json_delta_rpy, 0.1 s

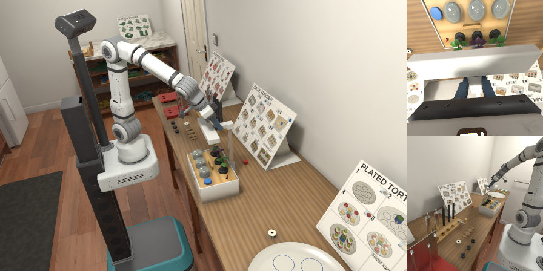R 432 -318 282, 50 -3 -86, 6 100 0, 28. Base. Camera 87 -1404 920, 21 83 -51, 95 -30 -10

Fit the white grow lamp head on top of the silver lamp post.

{"arm": {"position": {"x": -0.3, "y": -0.4, "z": -1.5}, "grip": 0.00}}
